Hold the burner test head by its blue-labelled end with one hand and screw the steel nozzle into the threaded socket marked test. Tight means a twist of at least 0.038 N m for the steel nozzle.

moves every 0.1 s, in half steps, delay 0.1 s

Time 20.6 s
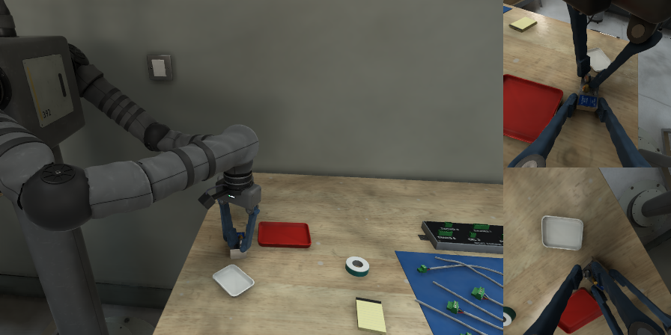C524 R490621407500600500414500551020e428555351 L488626419505571429400500493039e416587511

R507496496500376500500
R509496498500374500500
R510498502500374500500
R508500503501376502500
R507500505501384502490
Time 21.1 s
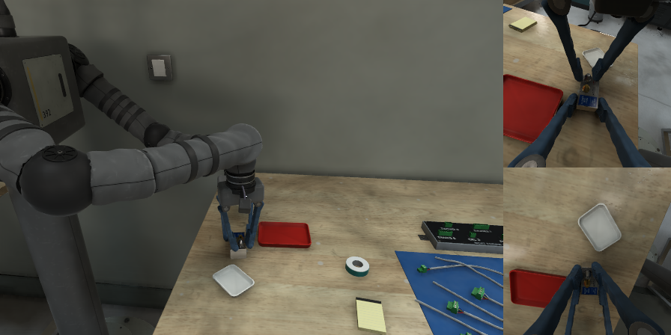C524 R491621406500600499407500463020e430548350 L488626419505571429400500493039e416587511

R505500503500418500500
R501500502500464500500
R499500498500532500500
R493500495500590500495
R492498494500628500500
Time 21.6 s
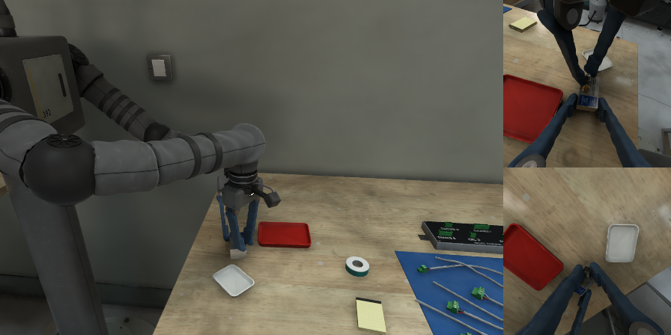C524 R492621406500600500435499424013e431545351 L488626419505571429400500493039e416587511

R490498495500640500500
R490498498500642500500
R490500501499642498500
R490500503499642498500
R491500505500634500510
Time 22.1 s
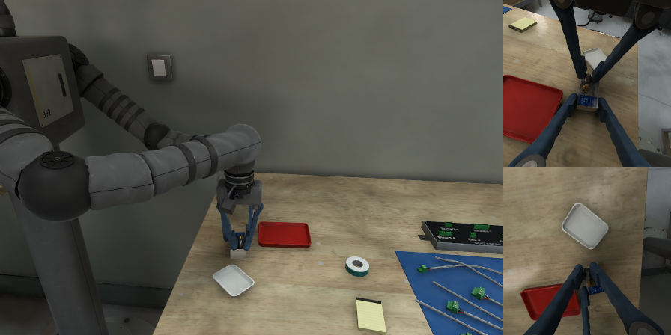C524 R490621406500600499401500516013e429551350 L488626419505571429400500493039e416587511

R493498504500596500505
R497498503500542500500
R502498499500468500500
R507500496501408502500
R509500495501372502500
